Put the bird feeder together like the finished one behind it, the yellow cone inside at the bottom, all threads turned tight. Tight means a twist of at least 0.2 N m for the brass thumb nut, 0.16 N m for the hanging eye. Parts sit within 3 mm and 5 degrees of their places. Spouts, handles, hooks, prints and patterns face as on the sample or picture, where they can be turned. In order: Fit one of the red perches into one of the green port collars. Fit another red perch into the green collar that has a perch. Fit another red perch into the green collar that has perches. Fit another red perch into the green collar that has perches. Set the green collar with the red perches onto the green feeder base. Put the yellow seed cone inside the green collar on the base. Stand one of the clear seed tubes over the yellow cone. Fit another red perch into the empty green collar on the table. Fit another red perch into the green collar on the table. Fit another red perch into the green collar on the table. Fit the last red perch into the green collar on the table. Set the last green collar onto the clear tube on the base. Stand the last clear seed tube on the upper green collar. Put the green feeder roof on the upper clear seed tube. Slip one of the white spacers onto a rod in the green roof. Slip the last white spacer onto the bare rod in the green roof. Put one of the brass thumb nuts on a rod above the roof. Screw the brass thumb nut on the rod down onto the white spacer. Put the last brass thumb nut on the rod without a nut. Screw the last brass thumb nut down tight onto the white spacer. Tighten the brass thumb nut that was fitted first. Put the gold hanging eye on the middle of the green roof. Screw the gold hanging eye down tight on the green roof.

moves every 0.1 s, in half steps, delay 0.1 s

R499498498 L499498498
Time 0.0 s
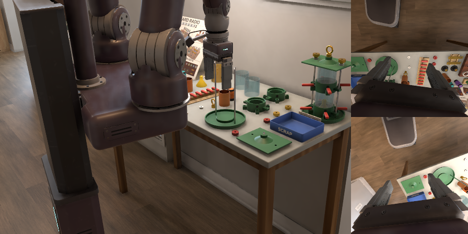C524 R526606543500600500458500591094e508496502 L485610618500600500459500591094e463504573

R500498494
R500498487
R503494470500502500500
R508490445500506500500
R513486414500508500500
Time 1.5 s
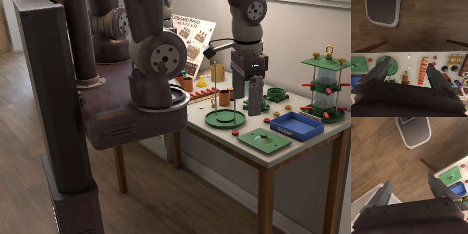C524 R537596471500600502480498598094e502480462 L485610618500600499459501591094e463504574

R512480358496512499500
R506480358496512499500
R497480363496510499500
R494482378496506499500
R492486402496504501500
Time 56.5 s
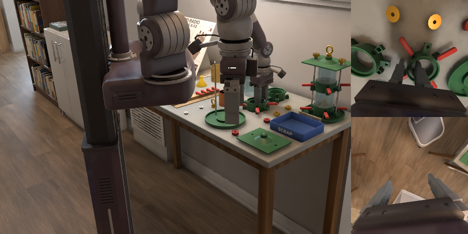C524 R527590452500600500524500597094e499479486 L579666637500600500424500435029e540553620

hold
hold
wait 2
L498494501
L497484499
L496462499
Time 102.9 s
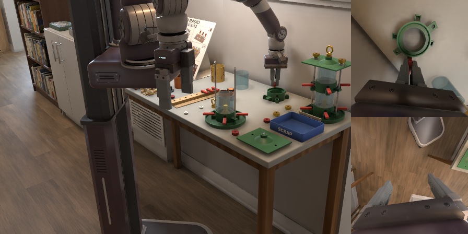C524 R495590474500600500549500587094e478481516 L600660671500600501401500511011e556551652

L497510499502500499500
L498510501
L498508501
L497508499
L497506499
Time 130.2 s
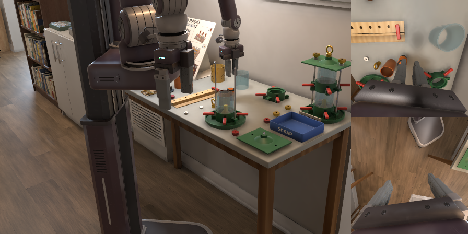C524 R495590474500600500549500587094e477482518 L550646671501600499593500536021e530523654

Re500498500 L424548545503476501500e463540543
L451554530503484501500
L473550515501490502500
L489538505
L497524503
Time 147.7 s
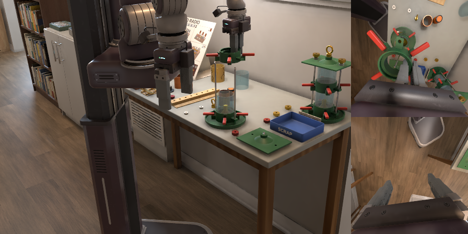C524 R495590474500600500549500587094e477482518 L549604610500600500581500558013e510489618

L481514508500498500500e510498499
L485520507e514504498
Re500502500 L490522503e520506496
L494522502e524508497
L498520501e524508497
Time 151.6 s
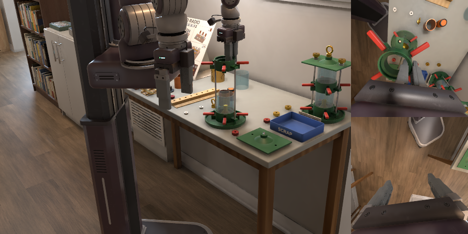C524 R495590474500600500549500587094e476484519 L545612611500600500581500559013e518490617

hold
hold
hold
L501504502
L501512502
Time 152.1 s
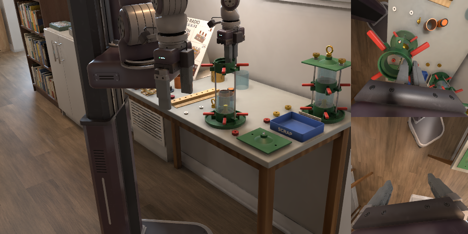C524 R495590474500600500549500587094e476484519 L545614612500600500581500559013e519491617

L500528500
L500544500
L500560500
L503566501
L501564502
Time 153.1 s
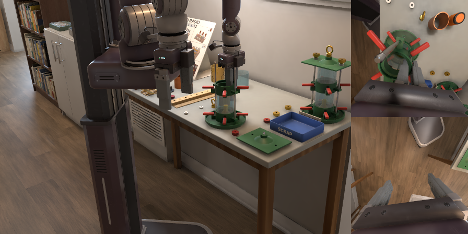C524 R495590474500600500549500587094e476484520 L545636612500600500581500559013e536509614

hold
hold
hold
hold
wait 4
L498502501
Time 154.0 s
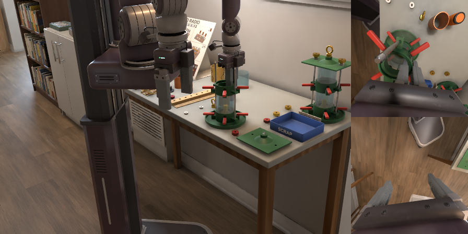C524 R495590474500600500549500587094e476484519 L545636612500600500581500559013e536509614

Re500498500 L498506501e494508500
L498512501e494512500
Re499502503 L498514501e496516499
L498512501
L498508501
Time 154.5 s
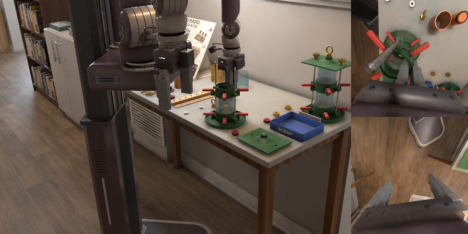C524 R495590474500600500549500587094e476484520 L545639612500600500581500559013e535512614

hold
hold
hold
Re500498500 L499502503500500500517e484504503
L499500503e484502503
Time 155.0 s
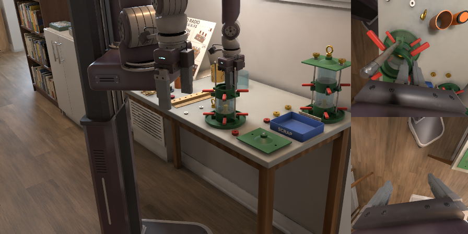C524 R495590474500600500549500587094e476484520 L545639612500600500581500559013e536512614

L499496503e488498502
L501486502e490490501
L500470500e480476502
Re499504504 L500454500e472460505
L499446503
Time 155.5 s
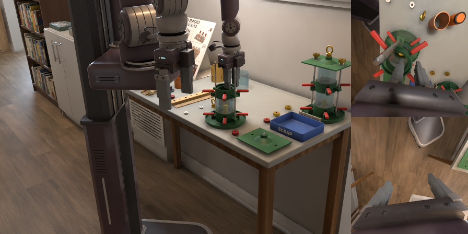C524 R495590474500600500549500587094e476483519 L545635612500600500581500559030e532510614

L500446506
L513462523500498500500
L526484544500494500500
L537504572500492500500
L541516598500494500540
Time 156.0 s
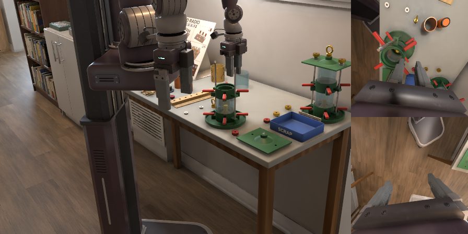C524 R495590474500600500549500587094e476484520 L549626618500600500579500561030e526502619

L538520616502496499540
L531522626502496499540
L523524629502498499528
L521524629
L521526629
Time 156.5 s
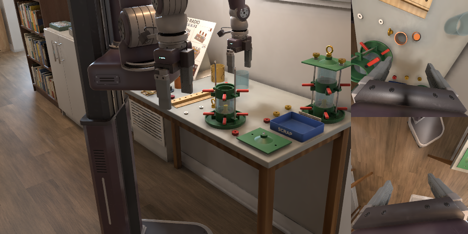C524 R495590474500600500549500587094e476484520 L558632649500600499577501563090e533508638

L523530629
L523532629
L523530627
L520528617
L516526604
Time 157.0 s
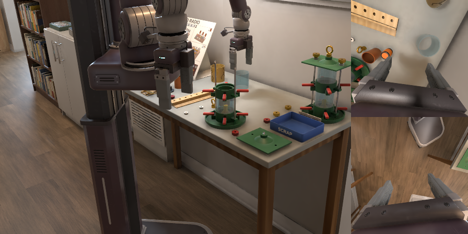C524 R495590474500600500549500587094e476484520 L565639682500600499577501563090e536520659

L511530576
L506532546
L503528522
L502520506
L499512498
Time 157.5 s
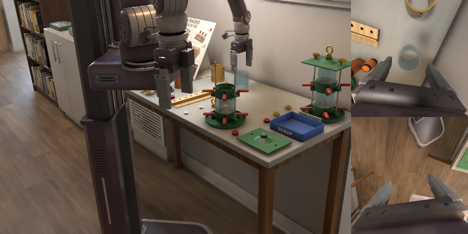C524 R495590474500600500549500587094e476484520 L567647696500600499577500563090e537532669

L499506498502500499500
hold
hold
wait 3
L497498497
hold
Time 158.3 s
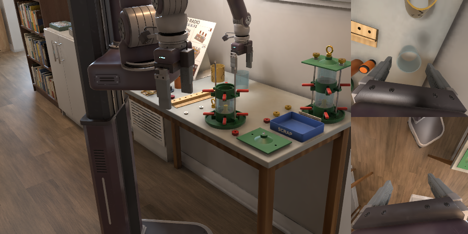C524 R495590474500600500549500587094e476484520 L568649696501600500577500563090e538534670

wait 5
L499500498
L501504497
L501516497
L499526498501500502500
L497530499
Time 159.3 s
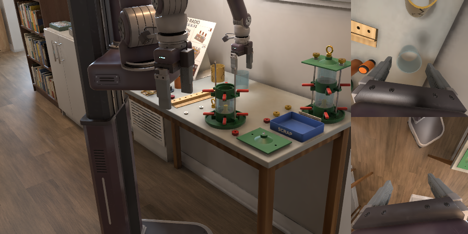C524 R495590474500600500549500587094e476484520 L568651696501600500577500563090e538535670

L498528501
L498518501
L499506498
L499500498
hold
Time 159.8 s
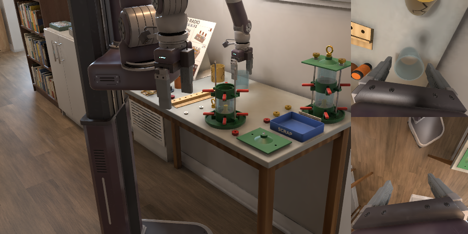C524 R495590474500600500549500587094e476484520 L568657696500600500577500563090e540540670

L498498501500500500474
hold
L499498498
hold
hold
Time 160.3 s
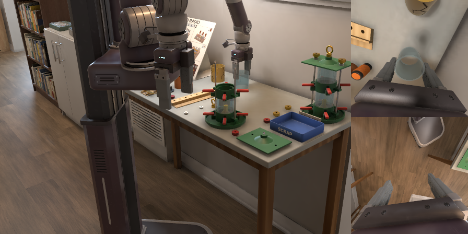C524 R495590474500600500549500587094e476484520 L568657696500600500577500563068e540541670

hold
L497492499
L497484499
L498464494
L498442488
L497418470
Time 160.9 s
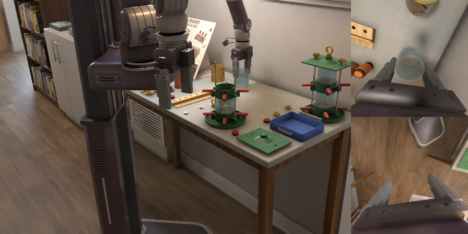C524 R495590474500600500549500587094e476484520 L568653695500600500577500564068e539537670

L495400451500498500500
L494390435
L493388425
L493392423498498501500
L493400425
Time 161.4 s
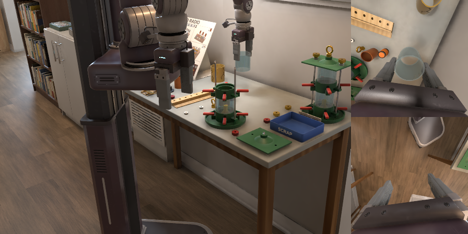C524 R495590474500600500549500587094e476484520 L567628682500600502577499564068e534514657

L495418437498498501500
L495438451
L497462470
L500480485
hold
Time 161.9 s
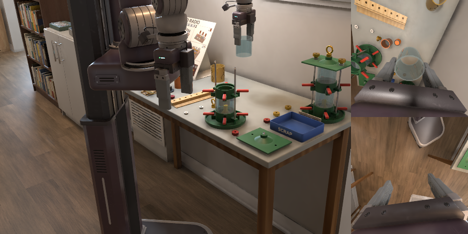C524 R495590474500600500549500587094e476484520 L565609668500600501576499565068e525499645

hold
hold
hold
hold
B500493500
B501480500
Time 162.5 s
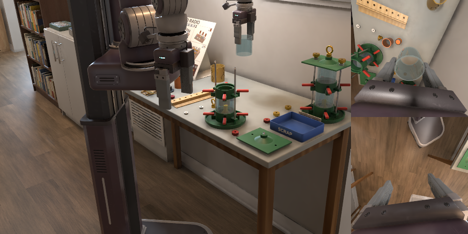C524 R495590474500600500549500587094e476484520 L566608667500600501576499565068e525498644

B502465500
B503454500
B503445500
B504440500
B504438501
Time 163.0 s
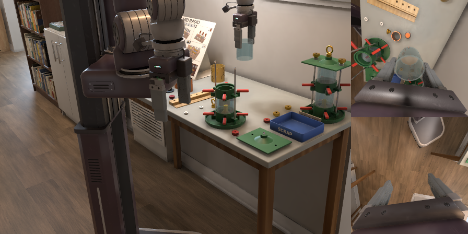C524 R493590455500600500549500587094e474484500 L563608648500600501576499565068e523498625

B503441501
B503448500
B502457500
B502469500
L500502506 B501483500
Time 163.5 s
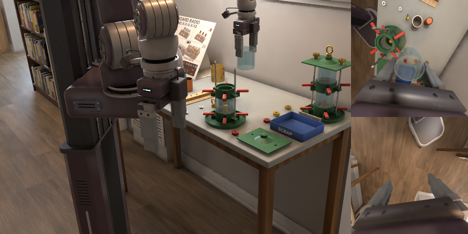C524 R490590425500600500549500587094e471484471 L560608618500600501576499566068e520498596

hold
hold
hold
hold
hold
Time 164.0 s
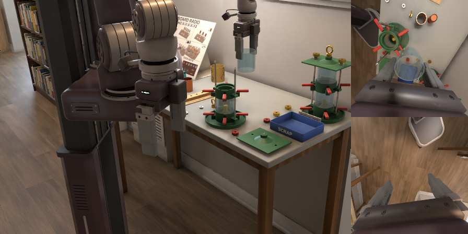C524 R490589423500600500549500587094e470484467 L560608616500600500576500566068e519499592

L494494494500498500500
L488490495500494500500
L473476494500484500500
L456462486500474500500
L439446479500466500500
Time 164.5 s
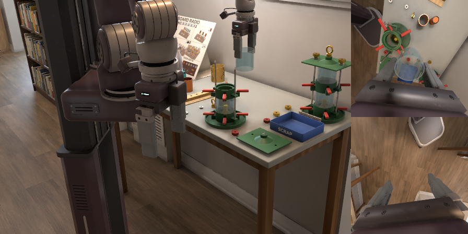C524 R490590422500600500549500587094e470484467 L557606614500600501572499570068e516496591

L429438474498460501500
Re500502500 L435446472499464503500e439454467
Re500504500 L447464470499470503500e459462475
L466498479499480503500
L482530489498488501500
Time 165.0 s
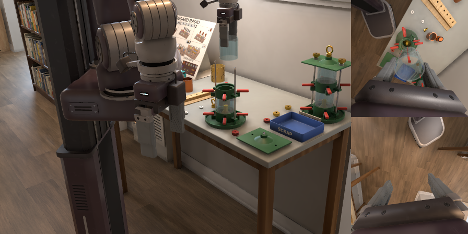C524 R489590421500600500549500587094e470484467 L541593608501600501547499588068e501485582

L492560496
L497578499
L500578500
L500568500
L499548498
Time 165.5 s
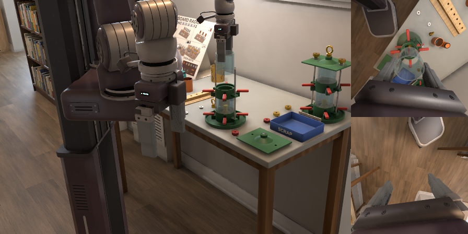C524 R490590422500600500549500587094e470484467 L539608607500600500542500591068e509491588

L499530498
L499516498
L498510501
hold
hold
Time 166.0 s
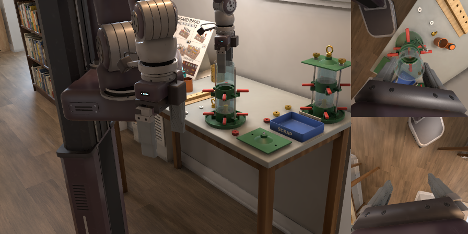C524 R490590422500600500549500587094e470484467 L539617606500600500542500591068e514496591

hold
hold
hold
L500498500
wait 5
L500502500
L500506500
L497508499501500502500
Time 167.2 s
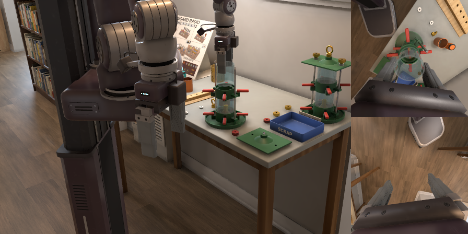C524 R489590422500600500549500587094e470484467 L539617607500600500542500591068e514496591

L497510499
L500512500
L500512500
L499512498
L497512499
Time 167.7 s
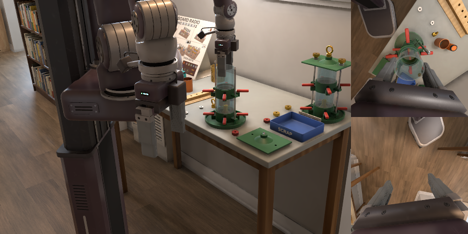C524 R490590422500600500549500587094e470484467 L539621607499600501542500591068e516498592

L498510501
L500508500
hold
hold
hold
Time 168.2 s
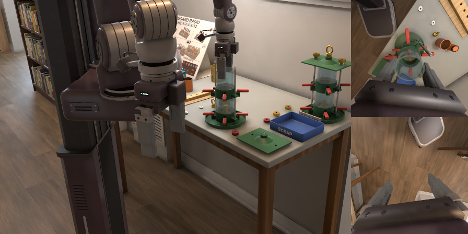C524 R489590422500600500549500587094e470484467 L539622606499600500542500591068e518500593

L500502500500500500514
L500498500
L500494500
L500484500
L498468501
L497452499
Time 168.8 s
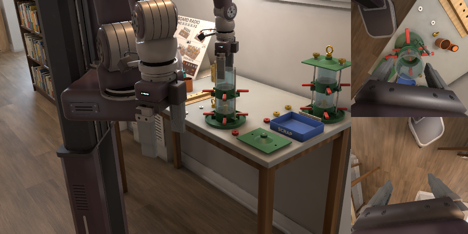C524 R490590422500600500549500587094e470484467 L539621607499600500542500591082e517499593

L500444492500498500500
L505444484498494501500
L516456457498482501500
L526470429500468500462
L535480410500460500500
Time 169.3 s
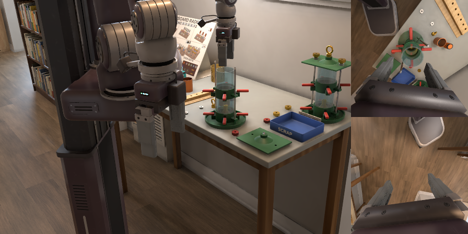C524 R489590422500600500549500587094e470484467 L540608602500600500536500593082e509491585

L539492402497456499500
L540524408497452499500
L545558421497452499500
L548588433497452499500
L548606439497452499500
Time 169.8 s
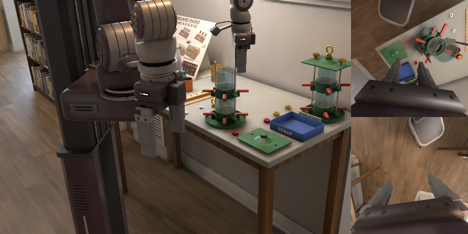C524 R489590421500600500549500587094e470484467 L550611579500600501497499600044e517493575

L547614441497450499500
L545614442497452497500
L542608445499454496500
L536600453499460496500
L525584467497472497500
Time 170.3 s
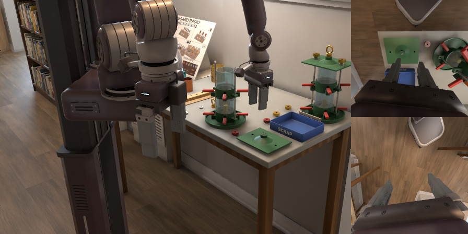C524 R490590422500600500549500587094e470484468 L562640564499600501455499589044e540517565

L516566483497484499500
L506544494499492498500
L499526498
L497514499
L498508501
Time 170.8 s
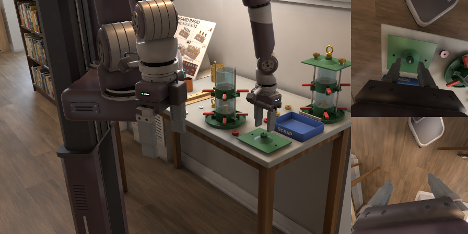C524 R490590422500600500549500587094e470484467 L566656559500600500442499581044e547531562

hold
hold
hold
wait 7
L497502505
L498506507
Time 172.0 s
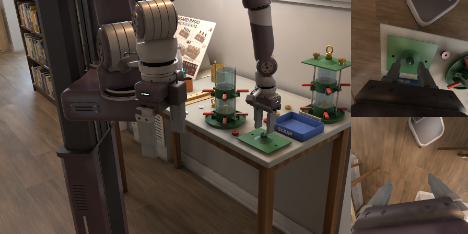C524 R490590421500600500549500587094e470484467 L566657559500600500442500581044e547532562

L499514504
L499520503
L498524501
L498524501
L500516500
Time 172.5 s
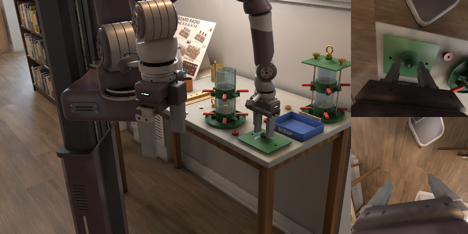C524 R490590422500600500549500587094e470484467 L566661560500600500442500581044e548536562

hold
L498500501
L498500501500500500468
hold
hold
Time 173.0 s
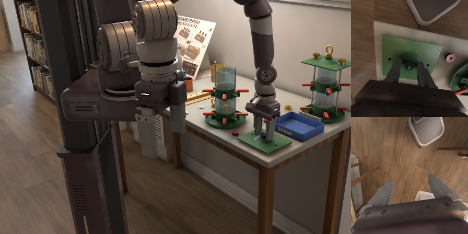C524 R490590421500600500549500587094e470484467 L566664559500600500442500581027e549539562

hold
hold
hold
L499494503
L499484503
L499464503
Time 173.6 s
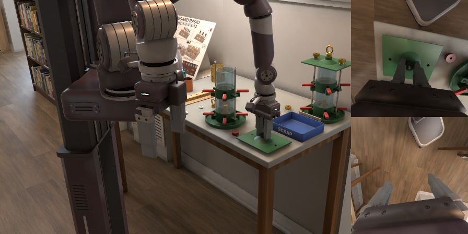C524 R490590421500600500549500587094e470484467 L566664560500600500442500581023e549538562

L499442504500498500500
L500414515
L502392527500496500500
L503380537500494500500
L504376545500492500500
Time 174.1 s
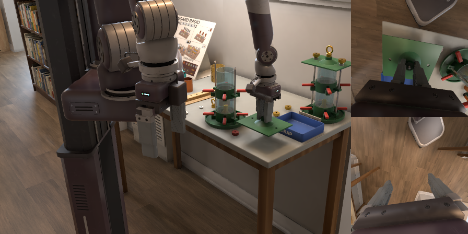C524 R490590421500600500549500587094e470484467 L567649562500600500441500581023e543522565

L503374549501492502500
L503374551501492502500
L502376554501492502500
L496384560501494502500
L485404574
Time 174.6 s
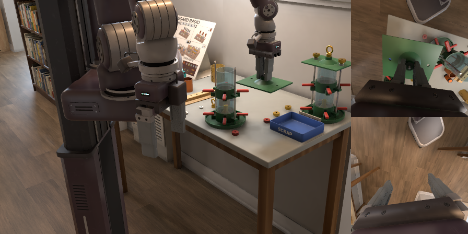C524 R490590422500600500549500587094e470484467 L568613575501600500435501576023e527499573

L475428587
L461458602501506502500
L450480614503510501500
L447492613503510501500
L452498601503508501500
